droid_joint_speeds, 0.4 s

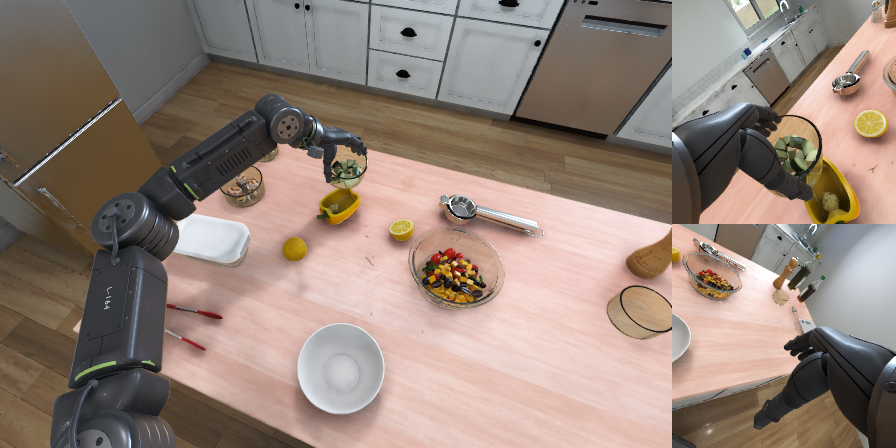R joints 155 14 -106 120 -70 70 -81, 346 36 1216, 0 0 -100, 100 0 0, 81, tips 13 -10 103, 18 89 104, 3 90 105, -11 90 102, -24 88 86. L joints 95 86 -83 72 93 -58 8, 515 607 1101, 15 -15 -98, -94 -33 -9, 81, tips 12 7 103, 18 -95 100, 3 -93 105, -11 -90 102, -23 -85 87. Torso joints 741. Camera 299 104 1651, 21 54 -81, 92 -39 -3

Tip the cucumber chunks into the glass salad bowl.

[0.00, 0.00, 0.00, 0.00, 0.00, 0.00, 0.00, 0.00, 0.000, 0.000, 0.000, 0.000, 0.000, 0.000, 0.000, 0.000, 0.000, 0.000, 0.000, 0.000, 0.000, 0.000, 0.000, 0.13, -0.35, -0.15, 0.19, -0.05, -0.08, -0.17, 0.08, 0.004, -0.001, 0.000, 0.000, 0.000, 0.000, 0.002, 0.003, 0.001, 0.000, 0.000, 0.000, 0.000, 0.000, 0.000, 0.000]
